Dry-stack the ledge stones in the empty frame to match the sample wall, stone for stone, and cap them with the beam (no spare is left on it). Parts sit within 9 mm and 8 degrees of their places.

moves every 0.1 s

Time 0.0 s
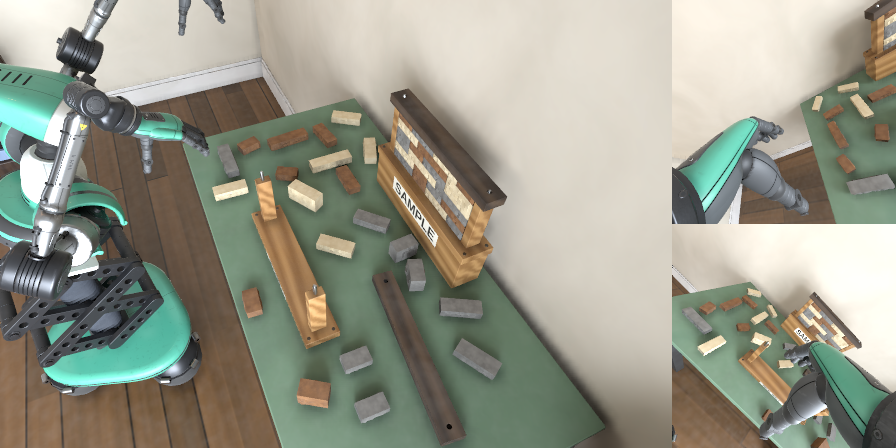C551 R416663425500600500582500558096t515488623i521606624m504606625r487607622l472604602e364675362 L411652545500600500419500442096t515512623i521394624m504394625r487393622l472396602e330663530

hold
hold
Li501500500r500511501l500502501
Li502500500m501500500r500542494l502524507
Li502500500m502500500r502563467l506554496
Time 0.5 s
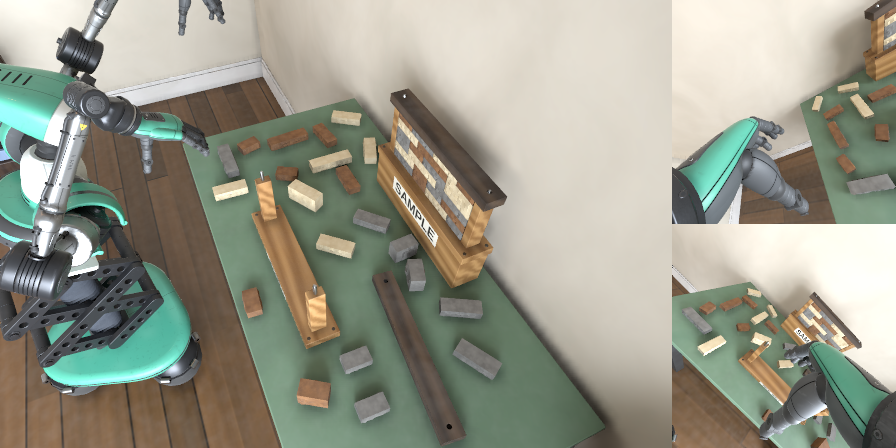C551 R416663425500600500582500558096t515488623i521606624m504606625r487607622l472604602e364675362 L411652545500600500419500442096t515512623i523395624m505394625r487424620l473412608e330663530

Lr503550448l507560468
Ll505537455
Ll501510466
Ll500500486
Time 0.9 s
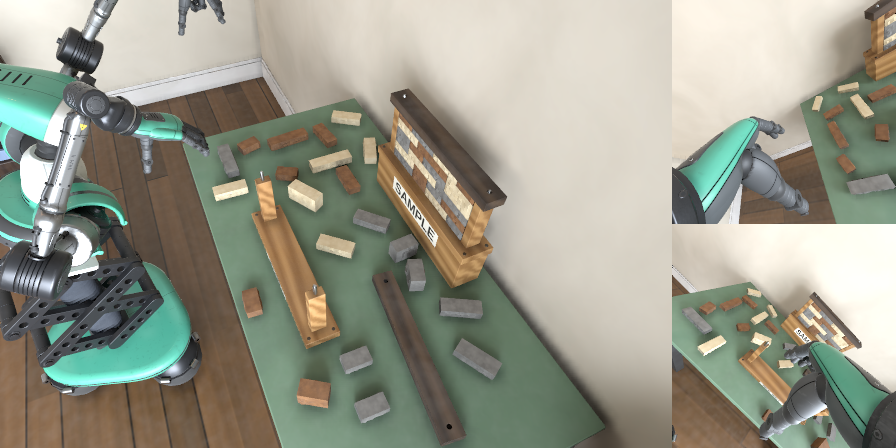C551 R416663425500600500582500558096t515488623i521606624m504606625r487607622l472604602e364675362 L411652545500600500419500442096t515512623i523394624m506394625r490461571l478462564e330663530

Lr500499495l500499494
hold
Ri501500500r500489501l500498501 Lr500500498
Ri502500500m501500500r500458494l502476507 Lr500500499
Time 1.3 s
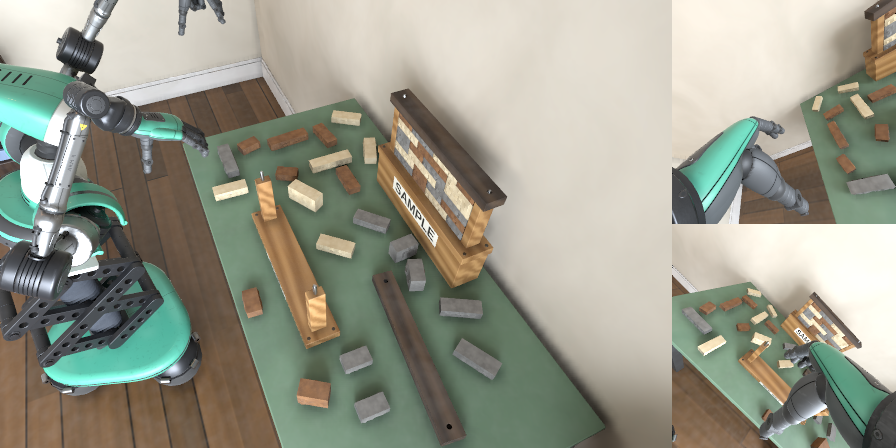C551 R416663425500600500582500558096t515488623i522605624m504606625r487599622l472602604e364675362 L411652545500600500419500442096t515512623i523394624m506394625r490460567l479461560e330663530

Ri502500500m502500500r502437467l506446496
Rm502500500r503451448l507440468
Rl505463455
Rl501490466
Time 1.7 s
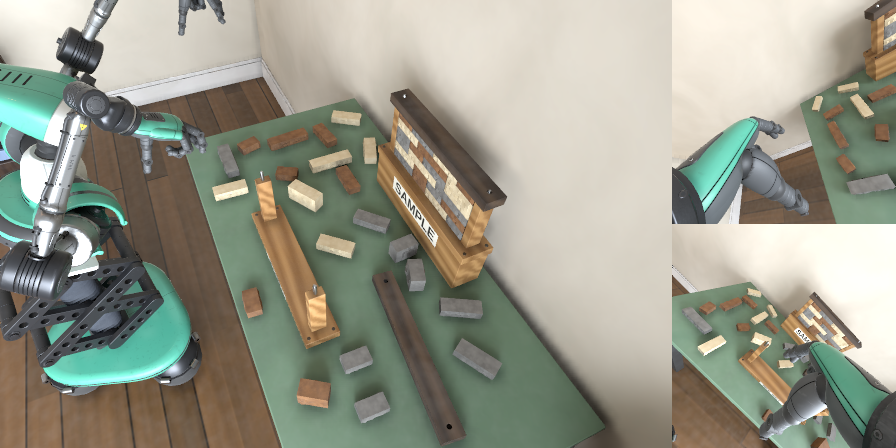C551 R416663425500600500582500558096t515488623i523606624m506606625r490540572l479538570e364675362 L411652545500600500419500442096t515512623i523394624m506394625r490460566l479461560e330663530

Rl500500486
Rr500500495l500501494
R499497499 L499496499e500499498
R498491499e504495498 L497489498e500493497
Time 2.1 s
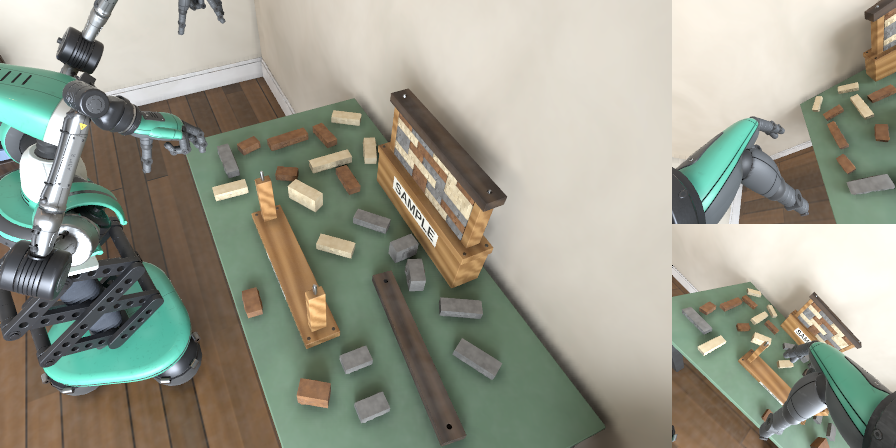C551 R416662425500600500582500558096t515488623i523606624m506606625r490540567l478539560e364674362 L411652545500600500419500442096t515512623i523394624m506394625r490460566l479461560e330662530

R496483498501500499500e505488496 L496482497501500499500e499486493
R496478498e503482496 L497476498e500478476
R498474498e501475497 L498472499e499473467
R499473499e499472497 L496469497501500499500e495471478
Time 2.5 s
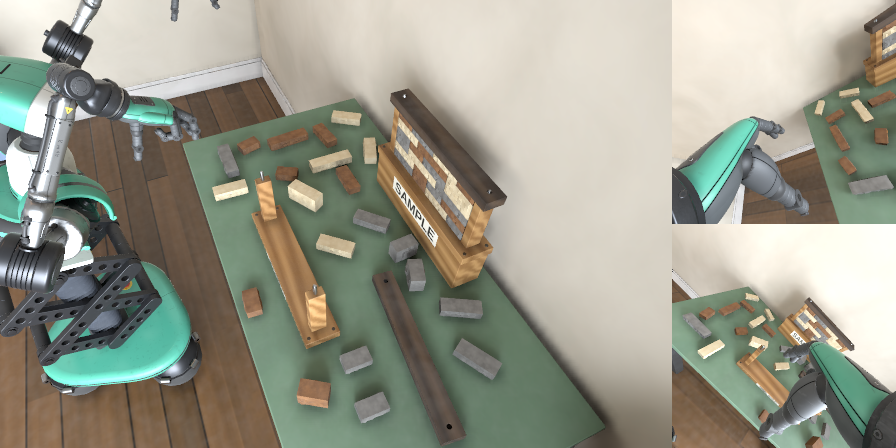C551 R414651424500600501582499558096t515488623i523606624m506606625r490540566l479539560e365666360 L409640544502600501419502442096t515512623i523394624m506394625r490460566l479461560e330653521

R499476500e498473496 L492464495501500499500e490470490
R500477501e498474496 L487458493502500498500e487469491
R500478501e498474496 L486456491502500498500e487468491
R500478500e497474496 L486455489502500498500e486468490
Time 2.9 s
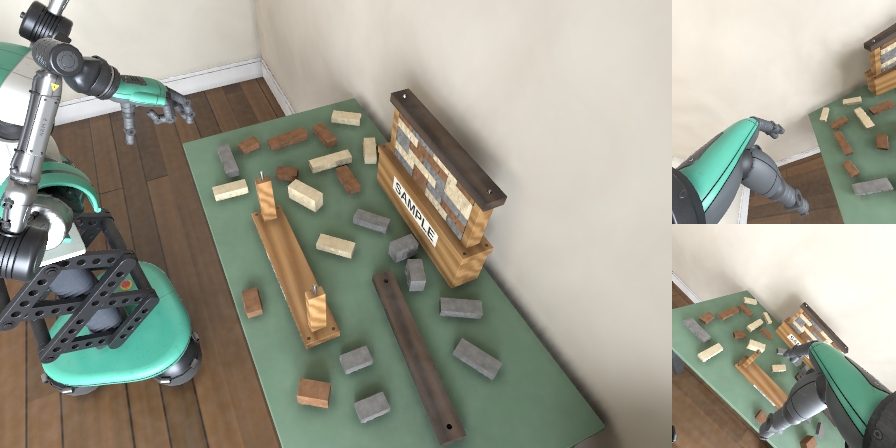C551 R414641424500600501582499558096t515488623i523606624m506606625r490540566l479539560e364654359 L403622540506600504419507442096t515512623i523394624m506394625r490460566l479461560e325639516

R501478500e497474497 L486455488502499498500e486468490
R501478500e498474497 L486456489502499498500e487469490
R501478501e498474498 L486458490502500498500e487469491
R501479501e498475498 L487460491501500498500e488471492
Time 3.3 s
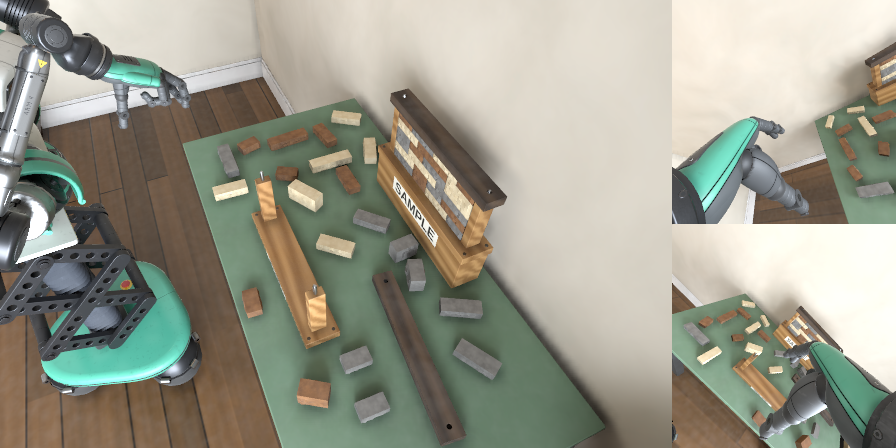C551 R415632424500600500582500558096t515488623i523606624m506606625r490540566l479539560e363642358 L397604536511599508419514442096t515512623i523394624m506394625r490460566l479461560e319626512

R502480501e498475498 L487462491501500499500e489471493
R502484502500500500500e500478497 L489468492501500499500e491474498
R502489502e501484497 L493478495e496483507
Re502493499 L497490498e499493507
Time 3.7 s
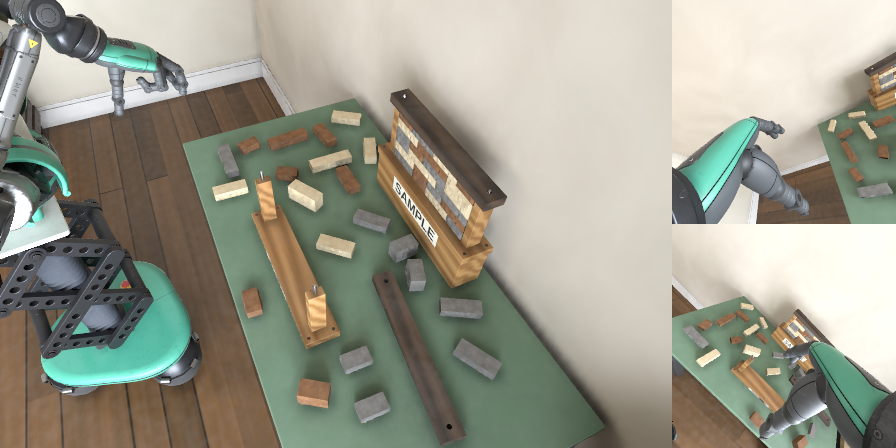C551 R415625425500600500582500558096t515488623i523606624m506606625r490540566l479539560e363633356 L393592532513599509419516443096t515512623i523394624m506394625r490460566l479461560e315615511

R502501501499500501500 L500498501e499500502
Le499501499
R500498500 Le499501499
Le499501499
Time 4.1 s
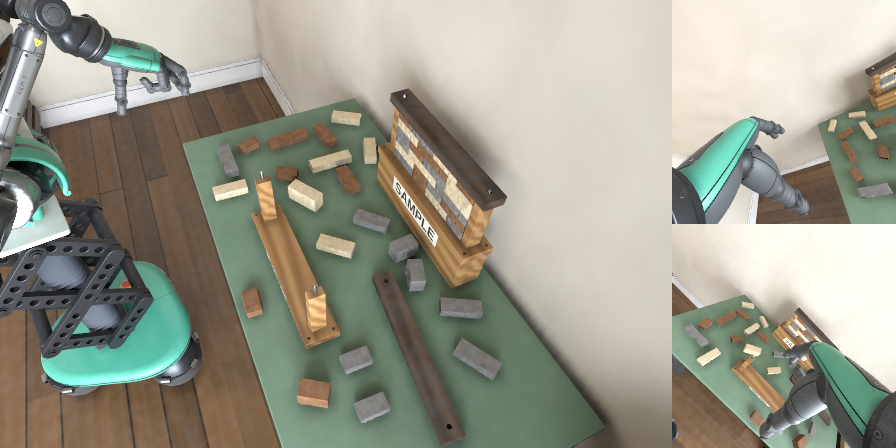C551 R416626425499600499582501558096t515488623i523606624m506606625r490540566l479539560e363632356 L393592533512599509420515443096t515512623i523394624m506394625r490460566l479461560e315615512

Le498500499
Le498500499
R500500500 L500500500
B502498497
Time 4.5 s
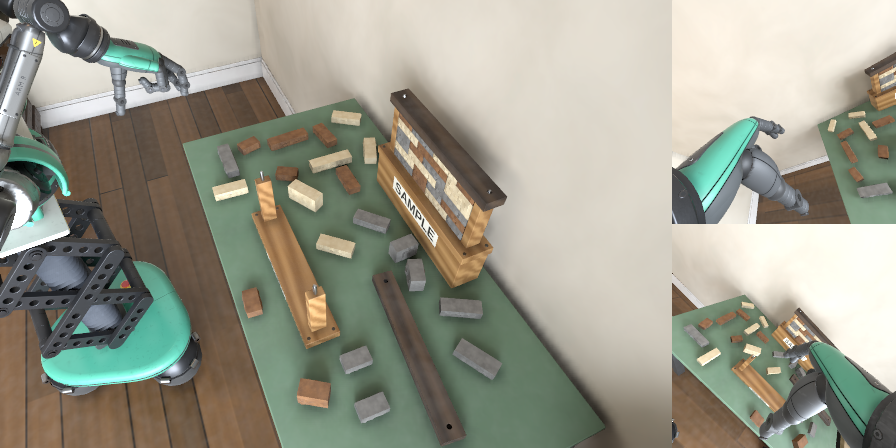C551 R416626425499600500582501558096t515488623i523606624m506606625r490540566l479539560e363633356 L393593533512599509420515443096t515512623i523394624m506394625r490460566l479461560e315614512

B507495490
B513491482
B518487473
B523482466
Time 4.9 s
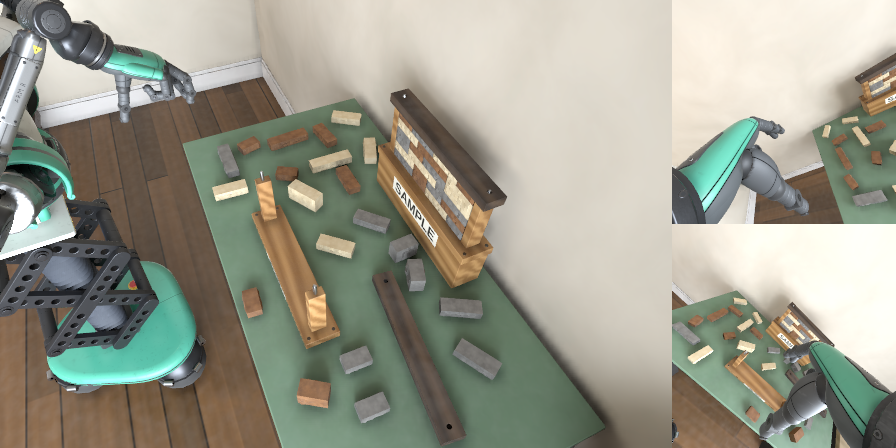C551 R421626417500600499585501552096t515488623i523606624m506606625r490540566l479539560e365633353 L405592526513599508416515448096t515512623i523394624m506394625r490460566l479461560e324615511

B528479459
B532476453
B534473447
B537470443
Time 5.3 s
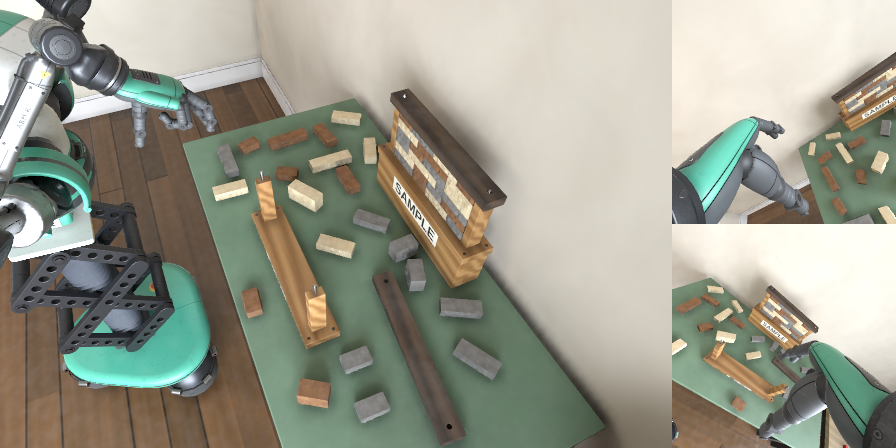C551 R433626398499600500592501539096t515488623i523606624m506606625r490540566l479539560e367633343 L433593508514599506409515461096t515512623i523394624m506394625r490460566l479461560e349615505

B539469440
B540468438
B540467438
B541468438
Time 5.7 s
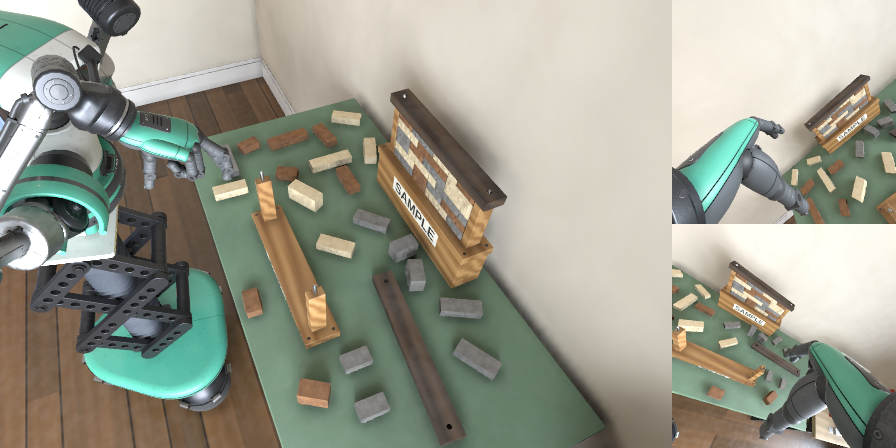C551 R442626374499600500597501524096t515488623i523606624m506606625r490540566l479539560e368633329 L461593482515599504404515476096t515512623i523394624m506394625r490460566l479461560e380615492

B540469440
R499499500 B538470443
B535472447
B532475451
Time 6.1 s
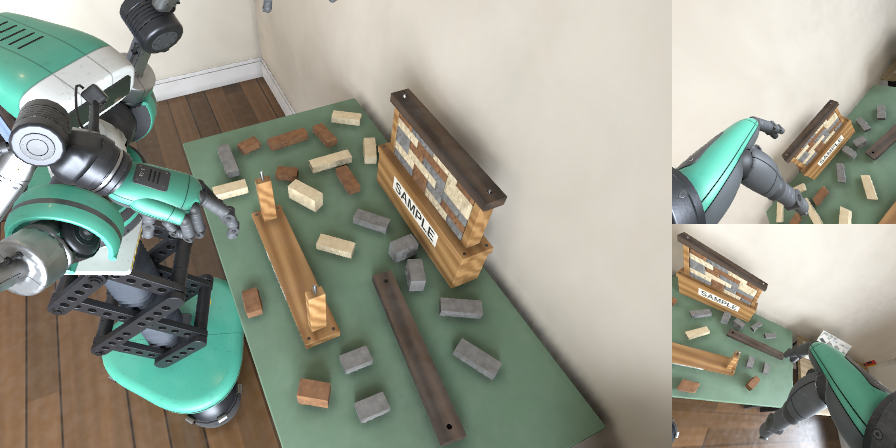C551 R449626344499600500600501505096t515488623i523606624m506606625r490540566l479539560e367633316 L487593447515599501401515495096t515512623i523394624m506394625r490460566l479461560e407615474

B528478457
B524482464
B519486471
B514490479
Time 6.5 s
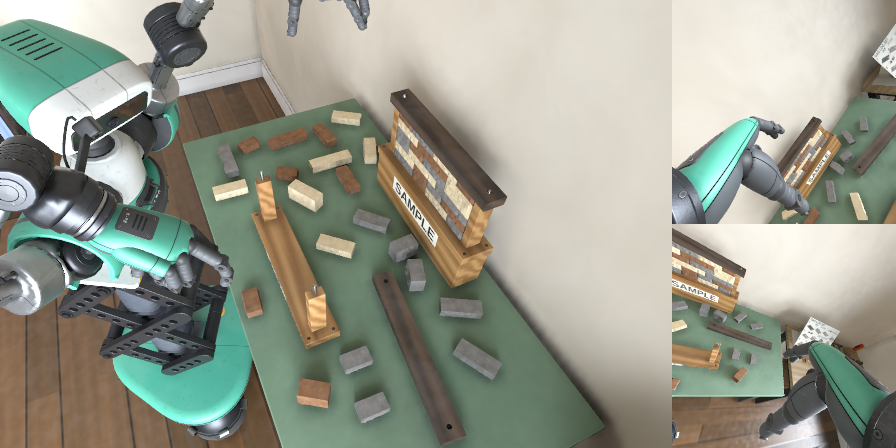C551 R449626328499600500600501495096t515488623i523606624m506606625r490540566l479539560e365633308 L498593426515599500401515505096t515512623i523394624m506394625r490460566l479461560e423614460

B508494488
hold
hold
hold
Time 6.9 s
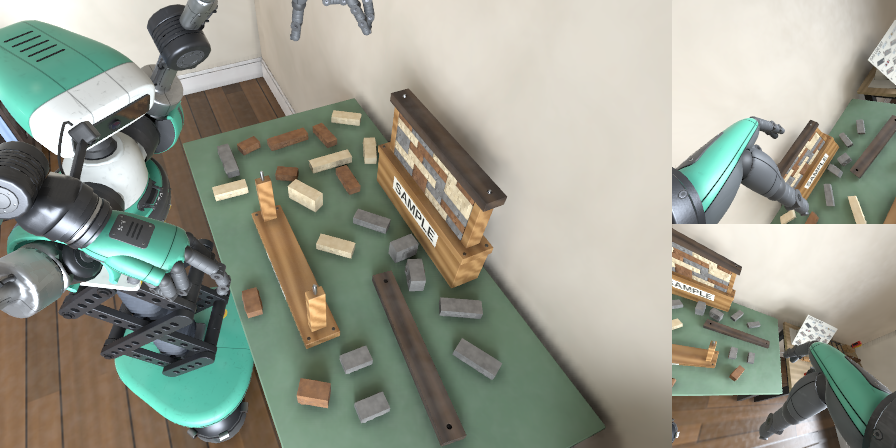C551 R449626327499600500600501494096t515488623i523606624m506606625r490540566l479539560e365633306 L499592424515599499401515506096t515512623i523394624m506394625r490460566l479461560e425614457

hold
hold
hold
R500500499
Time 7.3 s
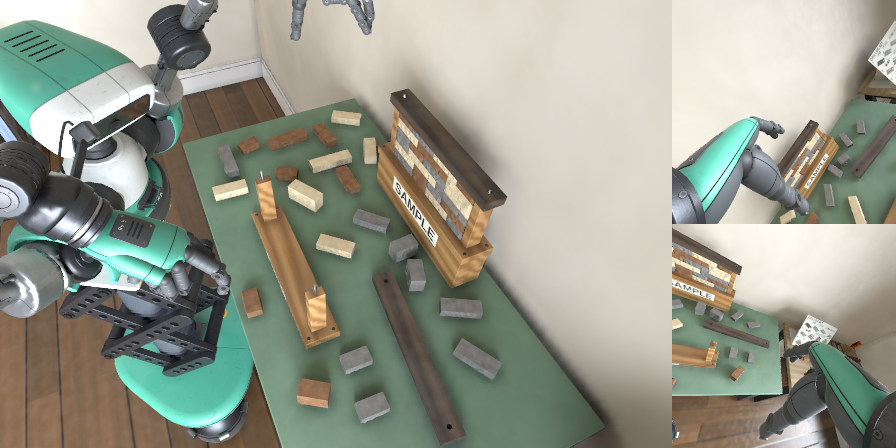C551 R449626326499600500600501494096t515488623i523606624m506606625r490540566l479539560e365632306 L499593424515599499401515506096t515512623i523394624m506394625r490460566l479461560e425615458

R499501498501499500500
R499502494501498500500
R499505489502497500500e497507496
R500508484503496500500e496509495
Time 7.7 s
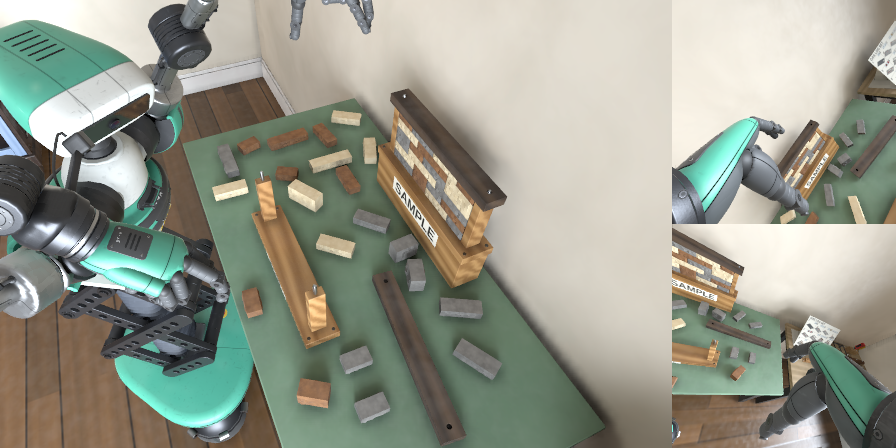C551 R449627324499600502600501496096t515488623i523606624m506606625r490540566l479539560e365635305 L499592424515599499401515506096t515512623i523394624m506394625r490460566l479461560e426615458

R500511481504494500500e497513493 Le498499498
R501514479505492499500e498517492
R502518477505491499500e499520491
R503522476505489499500e500522490 Le501500501
